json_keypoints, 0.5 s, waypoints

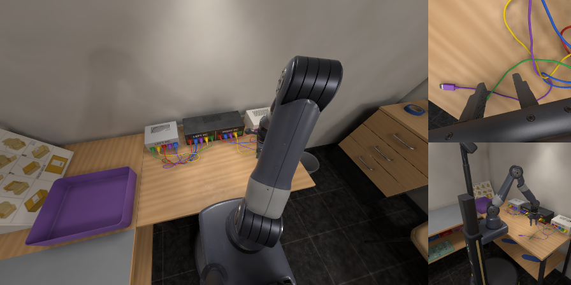R 394 -193 99, -2 -4 -100, 91 -41 0, 43. Base. Head -12 53. Camera 14 138 770, 59 -12 -80, -20 -98 0
{"arm": {"points": [396.4, -188.7, 218.5, 365.6, -180.6, 98.6, 422.9, -206.0, 98.6]}, "base": [0.0, 0.0, 0.000], "head": [-0.203, 0.919]}

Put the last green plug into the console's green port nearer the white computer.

{"arm": {"points": [324.5, -235.9, 222.1, 309.6, -207.8, 102.2, 331.9, -266.4, 102.1]}, "base": [0.3, 0.0, 0.000]}
